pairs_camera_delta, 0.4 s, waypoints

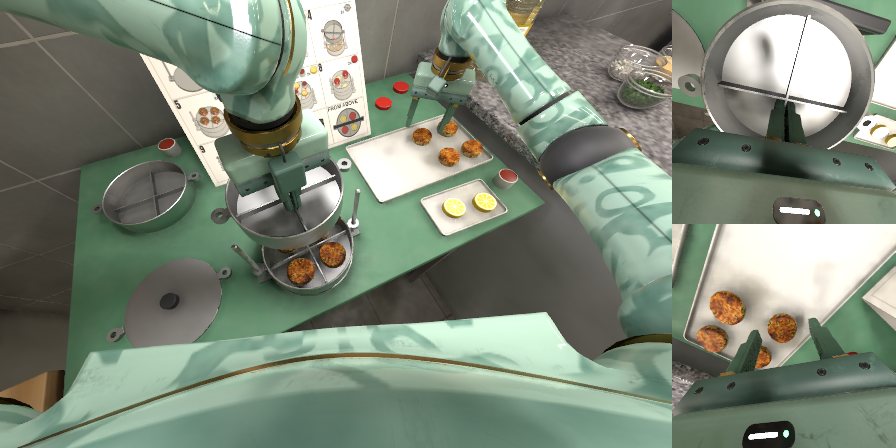R 218 -244 546, 0 47 88, -96 -26 13, 66. L -67 -36 337, 0 46 89, 88 -42 22, 3. Base. Camera 436, 0 -46 -89

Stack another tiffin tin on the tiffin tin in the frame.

R: position x=+13 y=-6 z=+28 rotation rx=+0.7 ry=+0.3 rz=-0.2 | L: position x=+2 y=+3 z=+1 rotation rx=+0.0 ry=+0.3 rz=-0.1 grip=-3
